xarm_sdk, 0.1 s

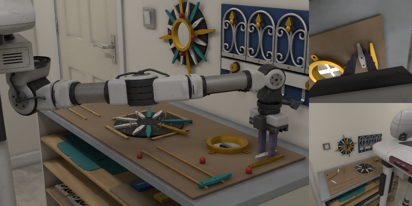R 840 -362 26, 0 1 -100, 12 -99 -1, 28. Base. Camera 9 -1400 569, 40 87 -29, 91 -42 -3
arm.set_servo_cartesian([840.5, -362.1, 25.5, -179.5, 0.0, 6.8])
arm.set_gripper_position(214)
base.move(0.0, 0.0, 0.0)

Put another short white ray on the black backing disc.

arm.set_servo_cartesian([840.9, -362.7, 23.1, -179.5, -0.1, 6.8])
base.move(0.1, -0.1, 0.0)
